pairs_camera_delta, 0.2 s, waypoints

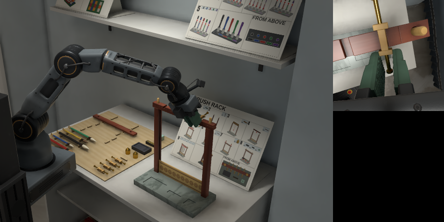R 100 37 1406, 47 74 48, 69 2 -72, 15. Base. Camera 986, 2 -90 -43

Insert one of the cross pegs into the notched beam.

position x=+2 y=+2 z=+0 rotation rx=+2.4 ry=-5.1 rz=+8.3 grip=-15 | base forward=+0 left=+0 turn_left=+0.0
